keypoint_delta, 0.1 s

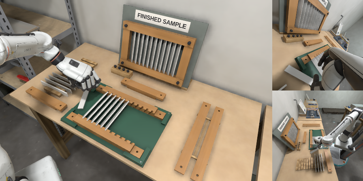R -253 659 662, 2 100 -4, 99 -2 -10, 21, tips 23 37 154, 24 96 156, 9 62 106, -14 57 94, -30 55 85. Base. Camera 736, 0 71 70, 100 0 0

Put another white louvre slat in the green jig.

R476508513517501497508497501t500500500i500500500m500500500r500500500l500500499 B500500500
